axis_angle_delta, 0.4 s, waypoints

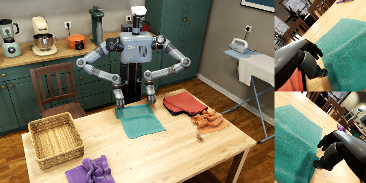R 446 -205 844, 9 -1 -100, 100 3 9, 42, tips 17 17 124, 26 76 125, 6 76 124, -15 76 121. L 437 35 848, 10 0 -100, -99 -2 -10, 42, tips 17 -17 124, 26 -76 125, 6 -76 125, -15 -76 121. Base. Camera 1930 -471 1915, -82 22 -53, 24 97 3

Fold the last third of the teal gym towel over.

right position: 10.7 1.5 -0.7; rotation: -0.03 0.76 0.66 4.8; gripper: 4.2; thumb: 0.0 0.0 0.0; index: 0.0 0.0 0.0; middle: 0.0 0.1 0.0; ring: 0.0 0.0 0.0
left position: 8.5 1.5 -0.7; rotation: -0.03 0.72 0.70 5.2; gripper: 4.3; thumb: 0.0 0.0 0.0; index: 0.0 0.0 0.0; middle: 0.0 0.0 0.0; ring: 0.0 0.0 0.0
base: 0.0 0.0 0.0
